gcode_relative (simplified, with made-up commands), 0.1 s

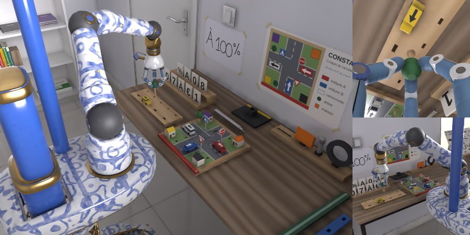R 421 342 130, 1 1 -100, 100 3 1, 20, tips 0 -18 145, 16 9 146, -15 8 146. Base. Camera -178 -778 827, 44 69 -57, 84 -54 0

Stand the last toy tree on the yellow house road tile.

G91 G1 X-4.4 Y-21.9 Z1.4 A0.0 B0.0 C0.0 S5.0
